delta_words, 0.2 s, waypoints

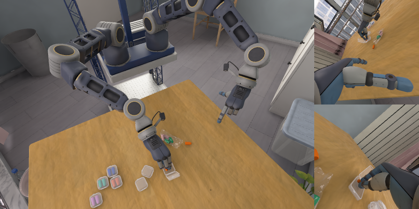R -4 561 217, 21 91 -35, 47 -41 -78, 0, tips 12 33 106, 14 44 106, 5 37 56, -8 35 50. L 231 513 394, 0 100 0, 57 0 82, 74, tips 68 23 79, 24 -93 102, 4 -33 54, -9 -32 50. Camera 583, -5 75 66, 100 7 0

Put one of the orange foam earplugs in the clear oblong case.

R down 4 open 1t501511496i501490496m500500500r500500500 L right 0 close 1t500500500i499501500m500499501r500500500
